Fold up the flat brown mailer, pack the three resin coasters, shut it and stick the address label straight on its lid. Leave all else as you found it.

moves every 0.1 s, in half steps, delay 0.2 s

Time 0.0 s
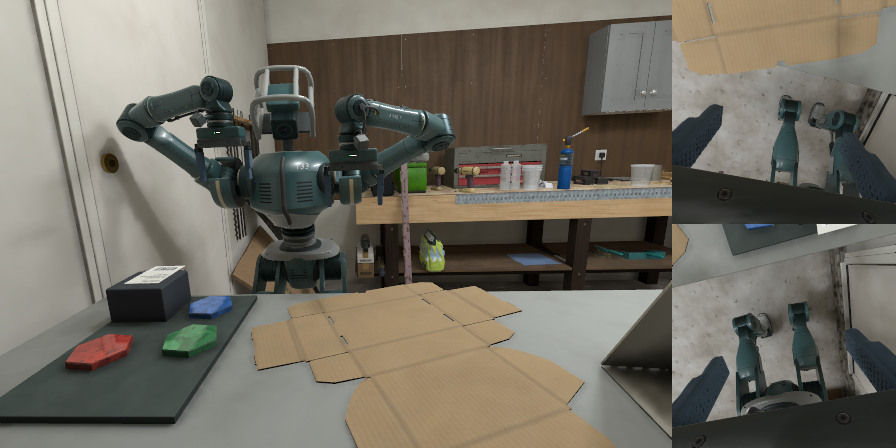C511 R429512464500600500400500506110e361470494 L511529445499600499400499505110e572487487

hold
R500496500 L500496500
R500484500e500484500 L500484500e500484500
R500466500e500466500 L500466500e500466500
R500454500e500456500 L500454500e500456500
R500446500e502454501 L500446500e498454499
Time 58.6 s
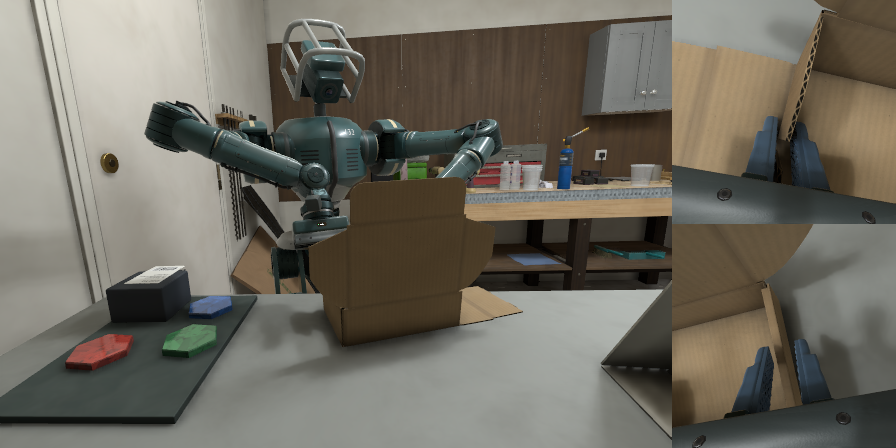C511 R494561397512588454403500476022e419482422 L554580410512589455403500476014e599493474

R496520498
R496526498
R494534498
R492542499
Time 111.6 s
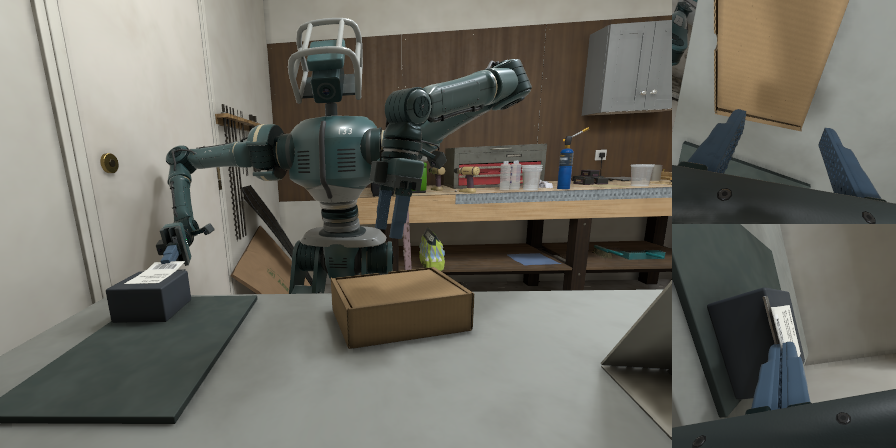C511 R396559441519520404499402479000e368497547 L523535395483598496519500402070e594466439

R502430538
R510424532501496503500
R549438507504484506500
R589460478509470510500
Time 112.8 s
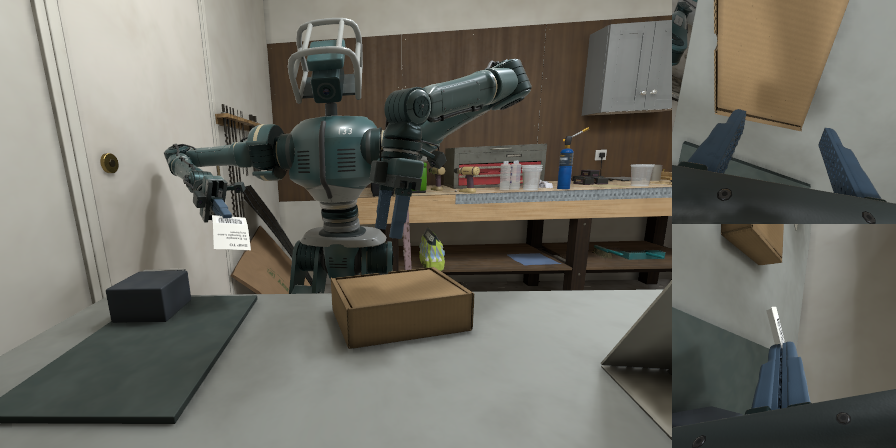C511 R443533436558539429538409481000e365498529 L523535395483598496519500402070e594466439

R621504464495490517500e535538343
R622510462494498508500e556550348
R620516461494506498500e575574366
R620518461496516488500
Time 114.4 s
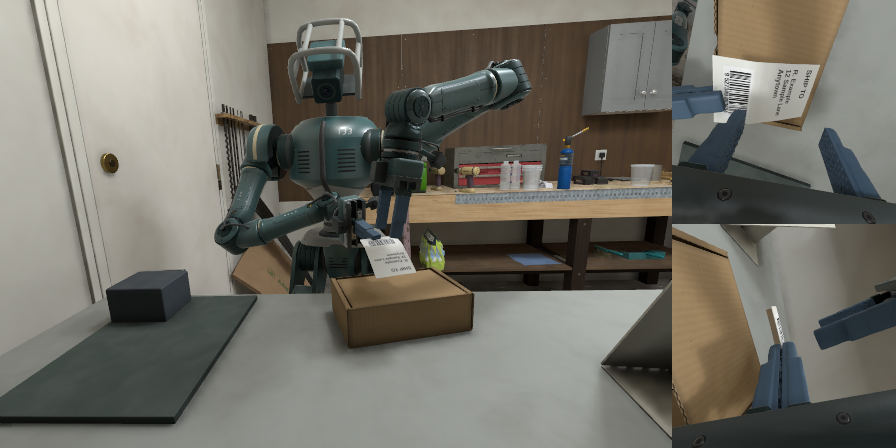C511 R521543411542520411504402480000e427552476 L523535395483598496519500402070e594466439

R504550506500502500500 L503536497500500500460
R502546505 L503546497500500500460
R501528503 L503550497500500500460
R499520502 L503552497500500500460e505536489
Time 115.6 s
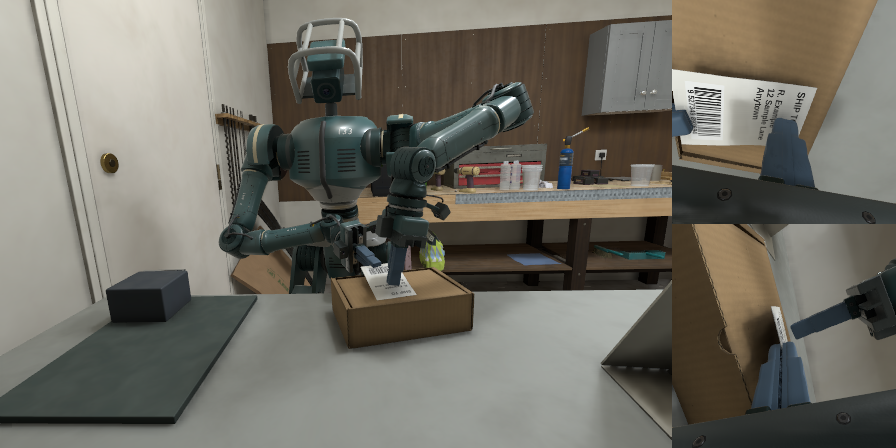C511 R521559414541520411503402480000e427558484 L525561394483599497519500402000e593479434

hold
L502510501
hold
R500498500500500500514
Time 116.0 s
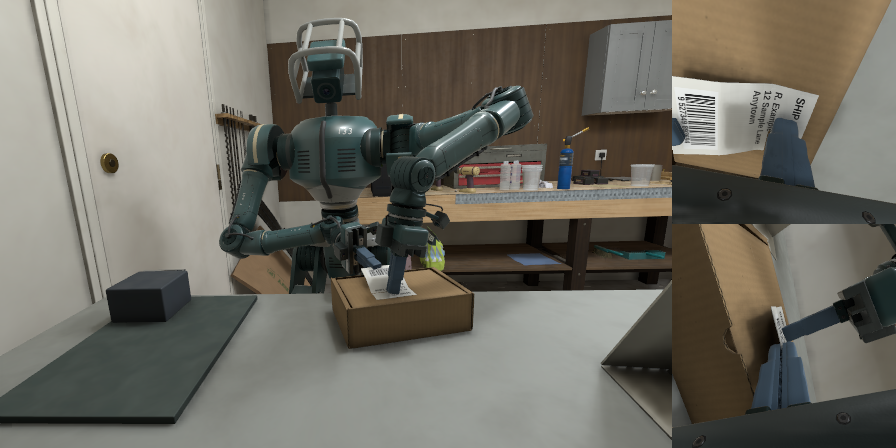C511 R522559414541520411504402480000e427558484 L525563394483598496519499402000e593480433

R500496500
R498494504
R492494520
R480496537e476504516 L500508500
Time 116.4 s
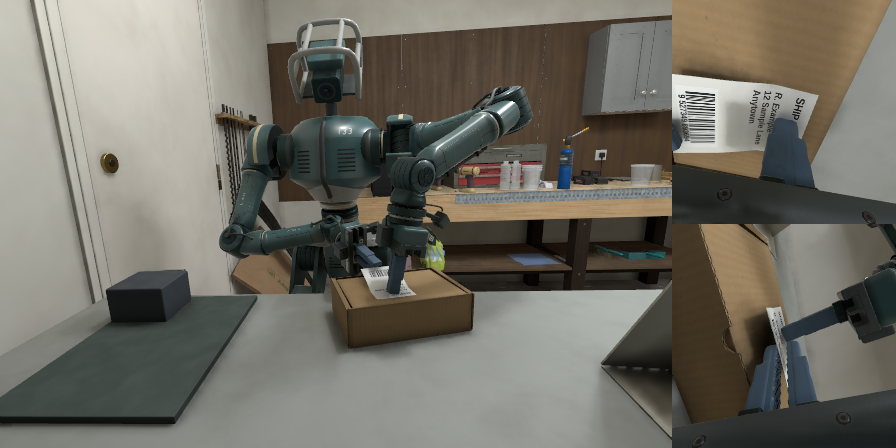C511 R521559414541520411504402480015e427558484 L525563394483598496519499402000e593480433

R454490522e453494513 L500498500
R430480497500500500540e433480509 L500488506
R413472481500500500540e418468505 L495484528
R405466478498500499540e413458507 L491486548
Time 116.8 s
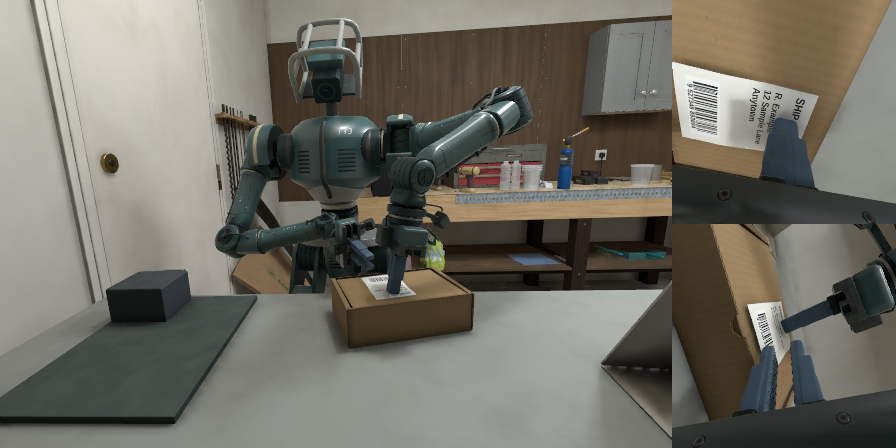C511 R512556418541520411504402479018e417556487 L525562394483599496519500402000e593479434

R402462475498500499534 L492502540
R404462471 L495518524
R408466471 L497522512
R420468473 L500514504
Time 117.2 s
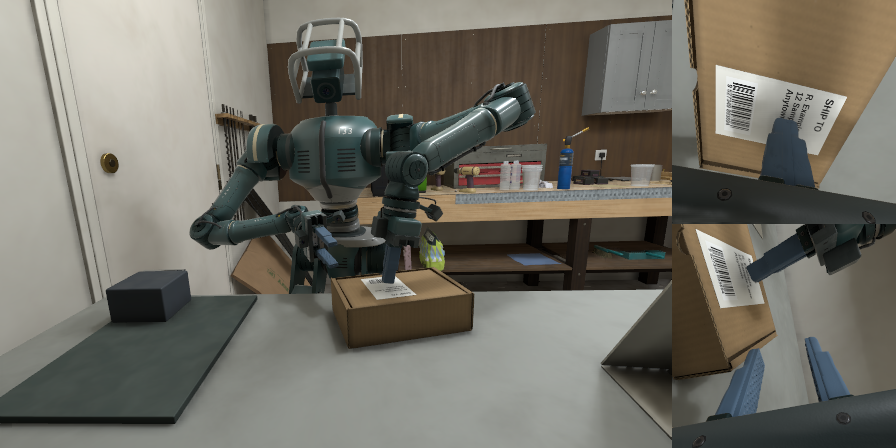C511 R493549414541520411504402480049e398546489 L523562402483599496519499402000e595478435

R452478485 L499498502
R485494494 L500486506
L495480528
L490486550
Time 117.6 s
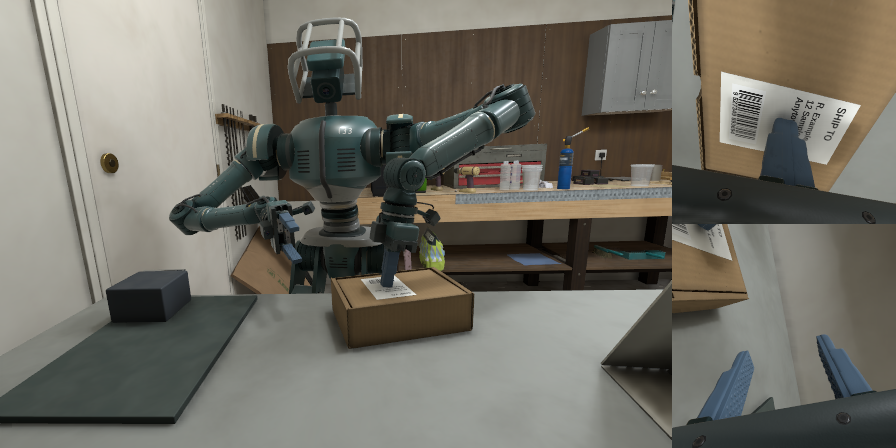C511 R479544409541520411503402479061e389539492 L523563403483599496519500402000e595478435

L490504546e511512505
L496520526e509528499
L500522511e503524497
L501512503
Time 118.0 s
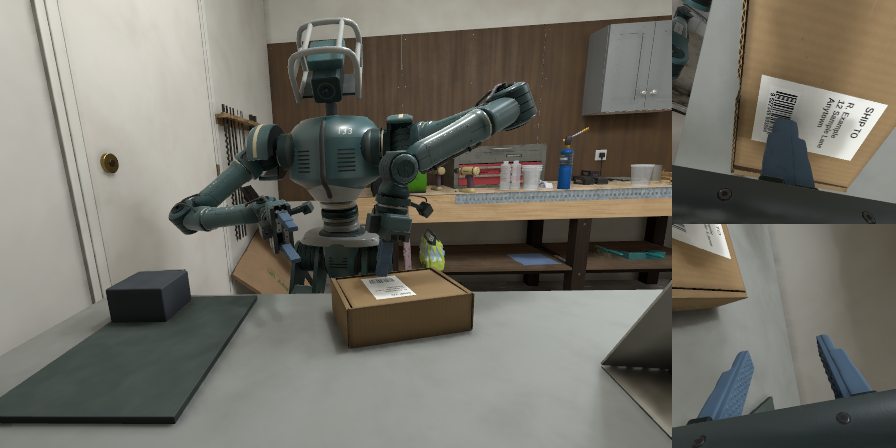C511 R479544409541520411503402479061e389539492 L521562412483598496519499402000e597480436

L503488499
L509468499
L515450500
L523446501500500500540
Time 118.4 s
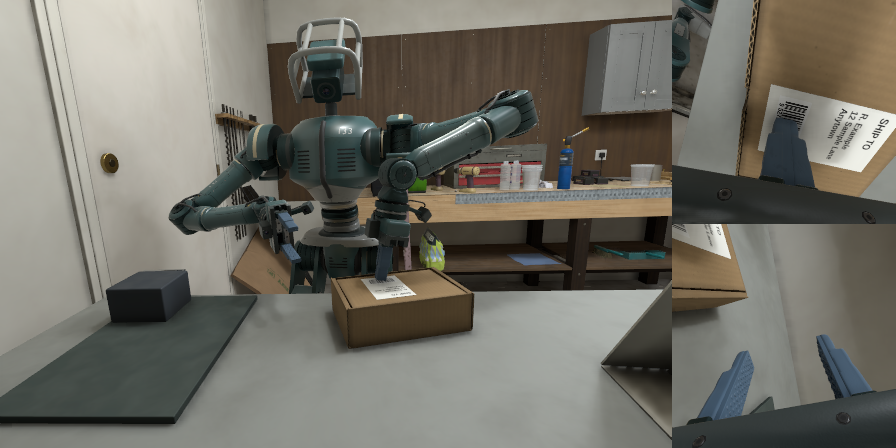C511 R479544409541520411503402479061e389539492 L522560412483598496519499402000e599480437

L532444500500500500540
L538446498502500501540
L541448500502500501540
L544450499500500500540
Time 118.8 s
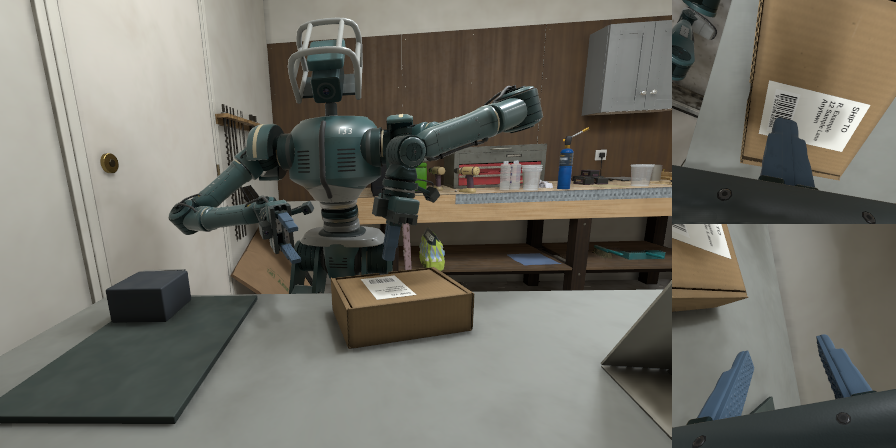C511 R479544409541520411503402479061e389539492 L528550412483598496519499402000e606478444

L545452501501500498540
L545454501501500498540e527494535
L544458499500500500540
L539464499500500500540
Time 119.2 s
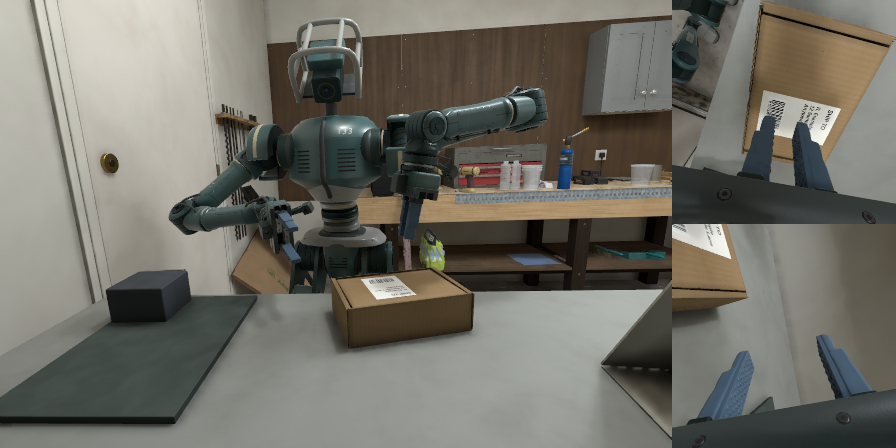C511 R479544409541520411503402479061e389539492 L538539412483598497519500402027e613478452

L524478499500500500540
L507494499500500500540
hold
hold
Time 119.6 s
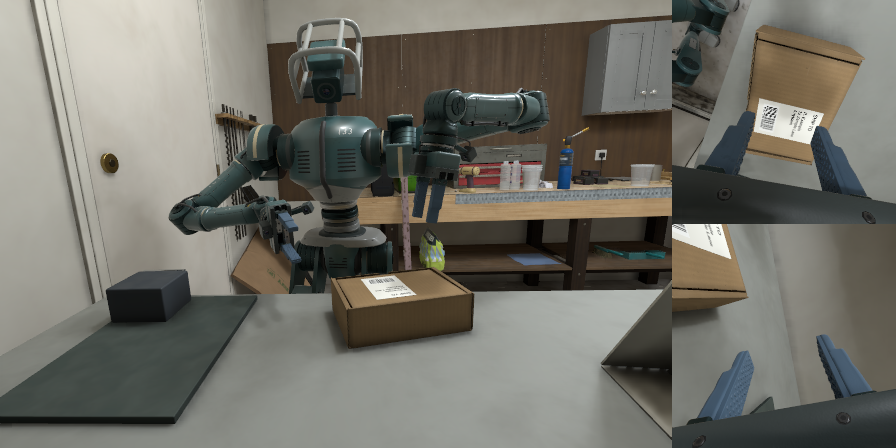C511 R479544409541520411503402479061e389539492 L545532412482598497519500402068e617479456

hold
hold
hold
hold
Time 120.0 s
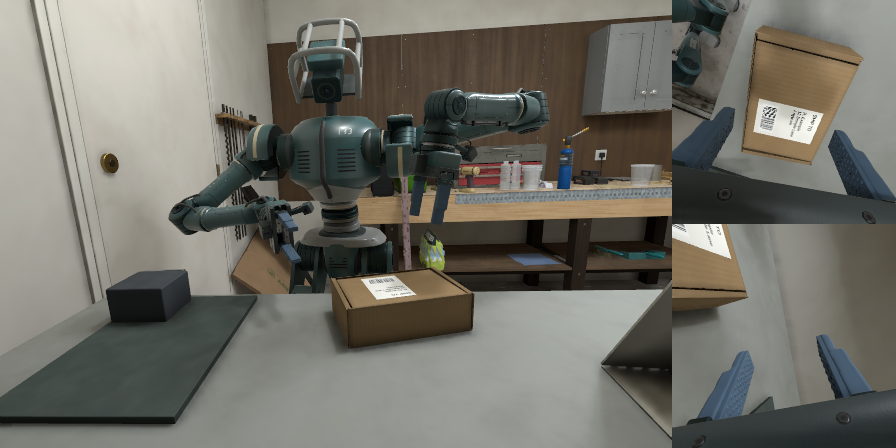C511 R479544409541520411503402479061e389539492 L544532412483598497519500402090e616479456

hold
hold
hold
hold
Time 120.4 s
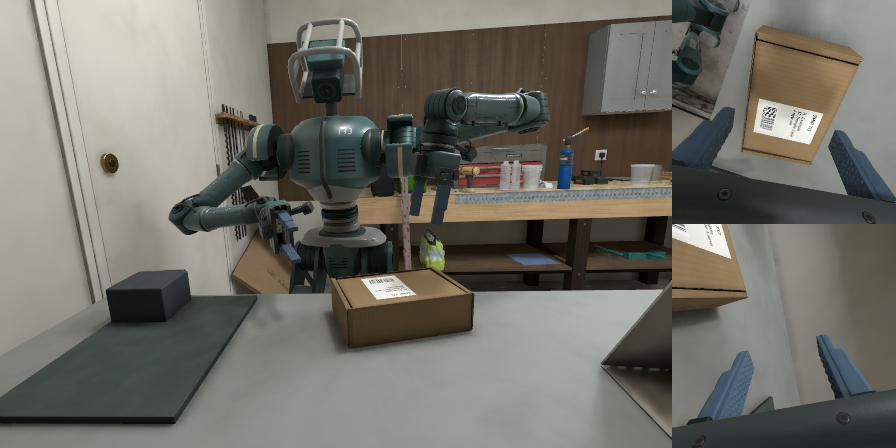C511 R479544409541520411503402479061e389539492 L544532412483598497519500402090e616479456

hold
hold
hold
